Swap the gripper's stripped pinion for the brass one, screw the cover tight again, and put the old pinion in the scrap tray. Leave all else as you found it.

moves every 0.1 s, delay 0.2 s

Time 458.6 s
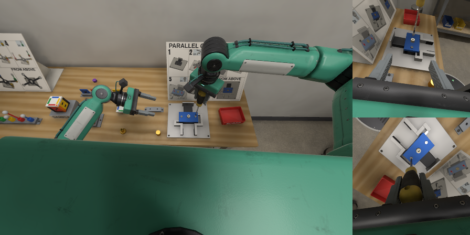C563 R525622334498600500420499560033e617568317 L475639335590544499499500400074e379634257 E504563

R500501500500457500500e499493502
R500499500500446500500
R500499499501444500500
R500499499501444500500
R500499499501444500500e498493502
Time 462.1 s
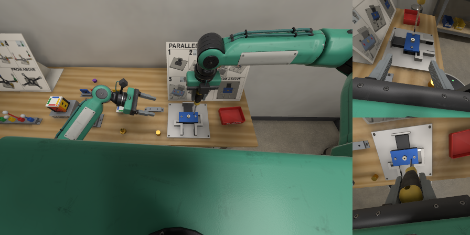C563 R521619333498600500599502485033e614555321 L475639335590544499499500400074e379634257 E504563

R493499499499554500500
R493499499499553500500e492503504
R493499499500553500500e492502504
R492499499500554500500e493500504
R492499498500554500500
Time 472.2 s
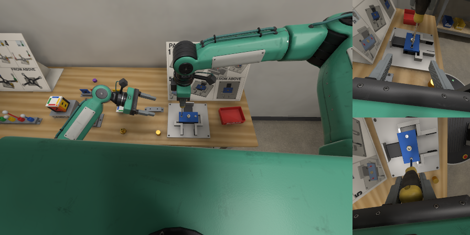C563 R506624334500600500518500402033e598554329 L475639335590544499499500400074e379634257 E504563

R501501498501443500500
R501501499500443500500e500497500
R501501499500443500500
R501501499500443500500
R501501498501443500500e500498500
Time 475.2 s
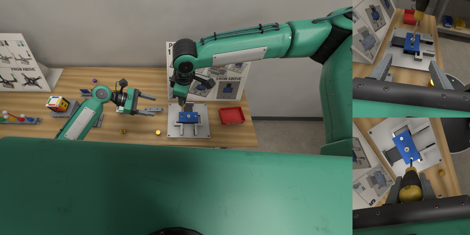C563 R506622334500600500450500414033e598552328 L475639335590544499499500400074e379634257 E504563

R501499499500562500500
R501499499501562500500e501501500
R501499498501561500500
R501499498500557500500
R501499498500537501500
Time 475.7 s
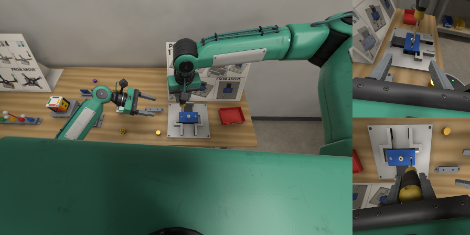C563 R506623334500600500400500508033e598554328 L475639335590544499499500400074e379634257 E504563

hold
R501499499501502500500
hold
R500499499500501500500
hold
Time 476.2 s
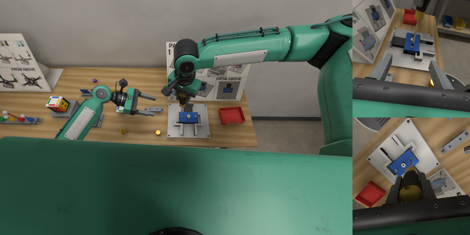C563 R506623334500600500413500549033e598555328 L475639335590544499499500400074e379634257 E504563

hold
R502502499e499499500
R502506499500496500500
R501505499500477500500
R501502499500456500500
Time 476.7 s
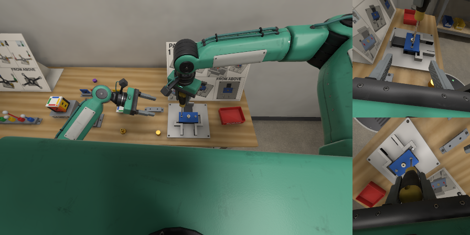C563 R506623334500600500413500549033e598555328 L475639335590544499499500400074e379634257 E504563

R501500499500445500500e499495501
R501500499500443500500
R500500499500444500500
R500500499500444500500
R500500499500444500500e498498501
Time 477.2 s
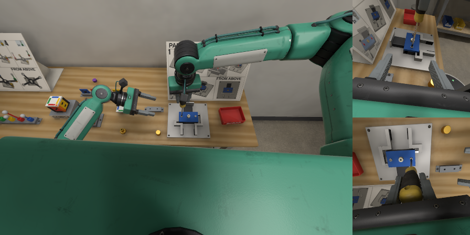C563 R506624334499600500405499469033e598553328 L475638335590544499499500400074e379634257 E504563

R500500499500443500500
R500500499500443500500
R501500499500443500500e498497501
R501500499500444500500 Le500502502
R501500499501444500500e499495500
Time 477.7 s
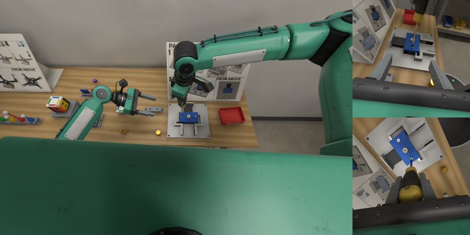C563 R506624334500600500478500403033e598553329 L475639335590544499499500400074e379634257 E504563

R500500498501443500500 Le500503503
R500500498501443500500
R501500499501443500500
R501500499500443500500
R501500499500444500500
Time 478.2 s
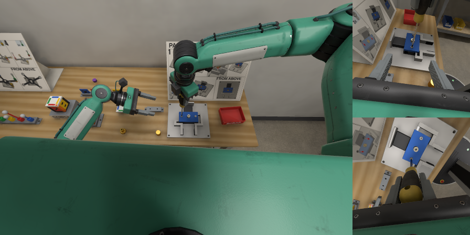C563 R506624334500600500572500431033e597550329 L475639335590544499499500400074e379634257 E504563

R501500499500444500500
R501500499500444500500e501496500
R501500499500444500500
R501500499500443501500
R502500499500443501500
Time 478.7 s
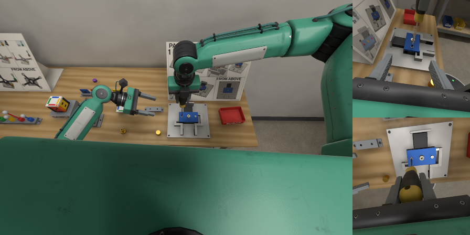C563 R506624334500600500597500526033e597549329 L475639335590544499499500400074e379634257 E504563

R502500499500443501500e502498499
R501499499500448500500
R500496499500467500500
R500493499500491500500
R501493499501523500500
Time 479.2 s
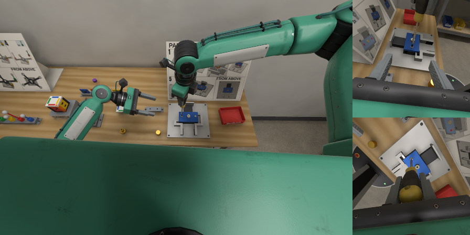C563 R506623334500600500533500594033e597548329 L475639335590544499499500400074e379634257 E504563

R501496498501548500500e500498500
R500499498500559500500
R500499499500561500500
R500499500500561500500e501501500
R501499499500561500500
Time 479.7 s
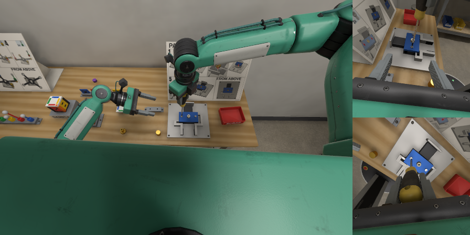C563 R506622334500600500582500557033e597548329 L475639335590544499499500400074e379634257 E504563

R501499499500562500500e501500500
R500499499501562500500
R500499499501561500500e500500500
R501500499500561500500 Le501502502
R501499500500562500500
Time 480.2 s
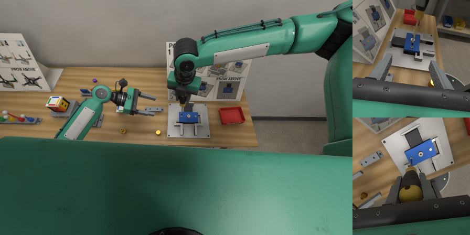C563 R506622334500600500587501451033e597548329 L475639335590544499499500400074e379635257 E504563

R501498500500562500500
R501500499500561500500
R501499499500561500500e500501500
R501499499500562500500
R501498499500562500500
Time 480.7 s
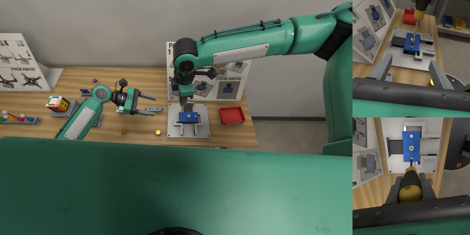C563 R506622334500600500493500400033e597549329 L475639335590544499499500400074e379634257 E504563

R501499499500562501500e503502499
R501499499501561501500
R501499499500561500500
R501499498500561500500e501503500
R501499498500562500500
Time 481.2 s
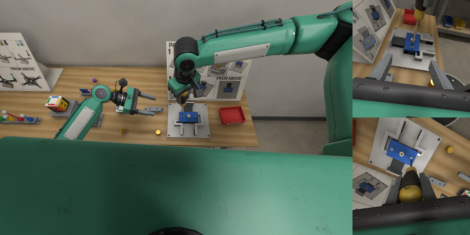C563 R506621334499600500407499463033e598549328 L475638335590544499499500400074e379634257 E504563

R501499498500558500500e500501500
R501499499500537500500
hold
hold
R501499499500501500500
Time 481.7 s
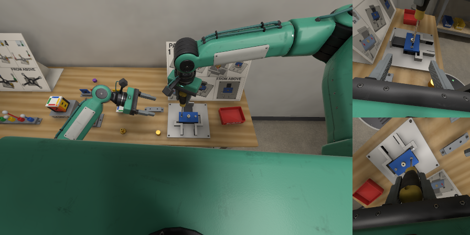C563 R506622334500600500412500548033e598550328 L475639335590544499499500400074e379634257 E504563

hold
hold
R501503499
R501507499501496501500
R500505499501475501500
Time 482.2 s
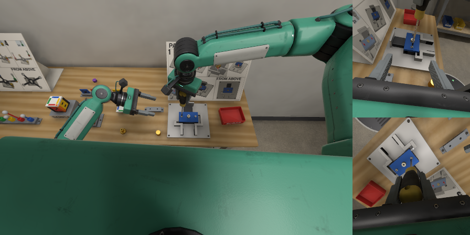C563 R506622334500600500413500549033e598551328 L475639335590544499499500400074e379634257 E504563

R500501499500452500500
R500500499500440500500e497498501
R500500499500439500500 Le501500501
R500500499500439500500e500496500
R500500499500438500500 Le500505503
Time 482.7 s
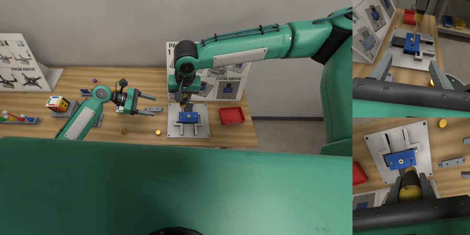C563 R506626334499600500401499483033e598553328 L475640335590544499499500400074e379635257 E504563

R500500499500438500500
R501500499500439500500
R501500498501439501500
R501500498501438501500
R500500499500439500500e500498500
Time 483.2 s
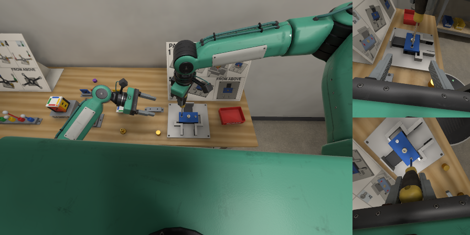C563 R506624334499600500472499404033e597550329 L475639335590544499499500400074e379634257 E504563

R500500499500439500500 Le501501502
R500500499500438500500
R501500498501438500500
R501500498501438501500
R501500499500439501500
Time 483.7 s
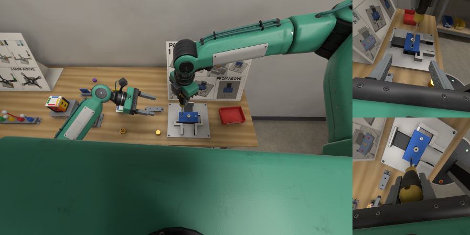C563 R506624334500600499575500433033e597548329 L475639335590544499499500400074e379634257 E504563

R501500499500439500500e500498500
R501500499500438500500
R501500499500438501500
R502500499500438501500e503499499
R502500499500438501500
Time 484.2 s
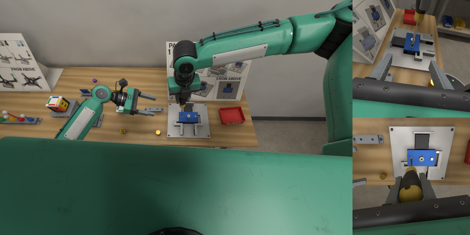C563 R506624334500600500592500538033e597548329 L475639335590544499499500400074e379634257 E504563

R501499499500443500500
R501496499500464500500
R501492499500490500500
R501492499500523500500e502493499
R500496499500548500500e500495500
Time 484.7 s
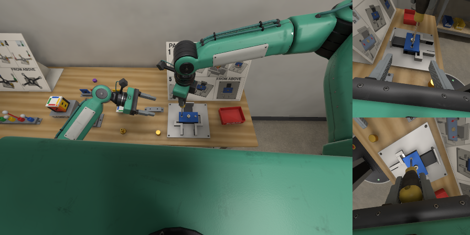C563 R506623334500600500530500596033e597547328 L475639335590544499499500400074e379634257 E504563

R500499499500559500500e500499500
R500499499500561500500
R501499498501561500500
R500498499501561500500e499500501
R500499499500562500500
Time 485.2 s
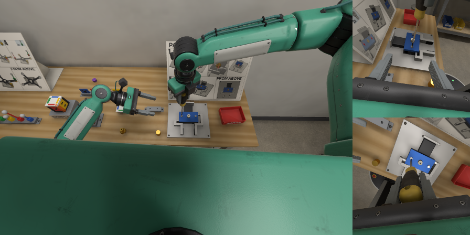C563 R506621334499600500593501537033e597545328 L475638335590544499499500400074e379634257 E504563

R500500499500562500500e500500500
R501500499500561500500 Le500505503
R501498500500562500500
R501498500500562500500
R501500499500562500500
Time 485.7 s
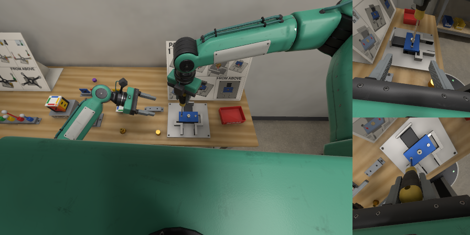C563 R506621334499600500574501432033e597545328 L475638335590544499499500400074e379634257 E504563

R501499499500561500500e500500500
R501499499500562500500
R501499499500562500500
R501499499500562500500e500500500
R501499499500561500500
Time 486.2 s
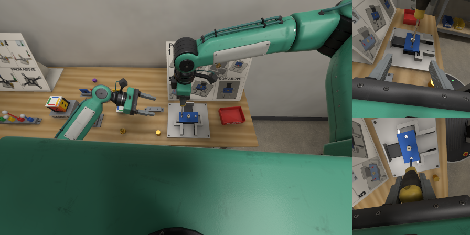C563 R506622334500600500471500404033e597547329 L475639335590544499499500400074e379634257 E504563

R501499499500561500500
R501499499500562501500e503500499
R501499499501562501500
R501499499500561500500
R501499498500557500500e501500500
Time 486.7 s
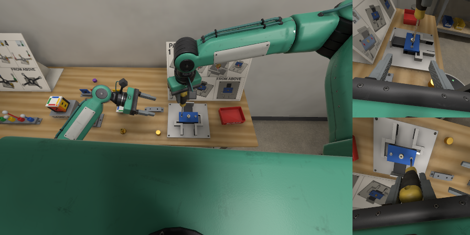C563 R506622334499600500401499485033e598546328 L475639335590544499499500400074e379634257 E504563

R501499499500537500500
hold
R501499499500502500500
hold
hold
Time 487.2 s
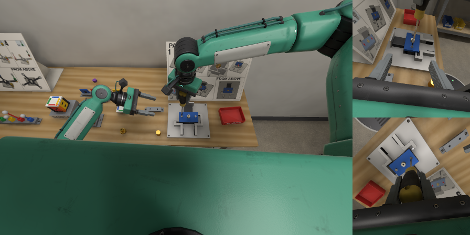C563 R506622334499600500413499549033e598546328 L475639335590544499499500400074e379634257 E504563

R501503498
R501506498500497500500
R500505499500476500500
R500501500500453500500
R500500499500441500500e501500500
R501500499500439500500
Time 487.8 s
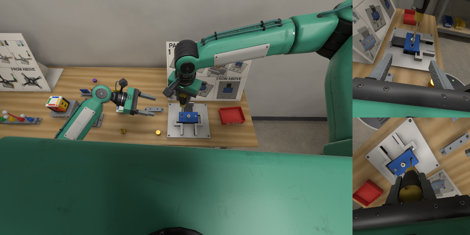C563 R506624334499600500404499528033e597548329 L475639335590544499499500400074e379634257 E504563

R501500499500438500500e500499500
R500500499500438500500
R500500499500438500500e498499501
R500500499500438500500
R501500499500439500500
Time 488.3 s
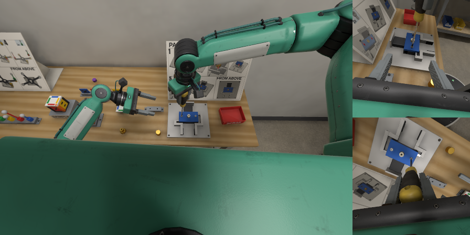C563 R506623334499600500433499426033e597547329 L475638335590544499499500400074e379634257 E504563

R501499498501439501500e501499499
R501499498501439501500 Le501501502
R500499498500438500500
R500499499500438500500
R501500498501439500500
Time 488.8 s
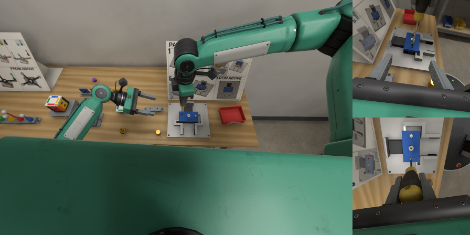C563 R506623334499600500537500407033e597546329 L475638335590544499499500400074e379634257 E504563

R501499498501439501500e502500499
R501499499500438501500
R501499499500438500500e501499500
R501499499500439500500
R501499499501439500500
